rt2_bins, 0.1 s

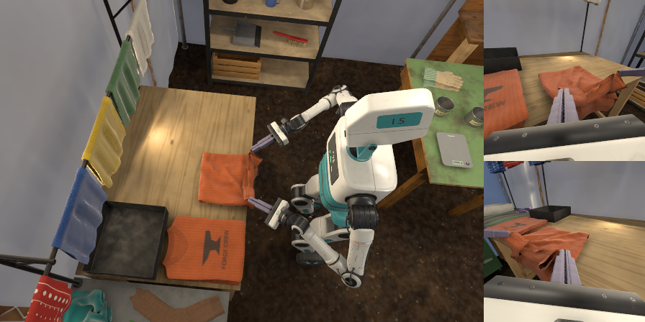R 451 -168 889, 80 50 -33, 46 -87 -18, 2. L 450 104 888, 80 -50 -33, -46 -87 19, 3. Base. Camera 543 628 2304, -2 -46 -89, -100 -6 6

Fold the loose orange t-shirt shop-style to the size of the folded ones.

0 127 128 127 129 127 129 255 127 128 127 128 127 127 253 128 128 128
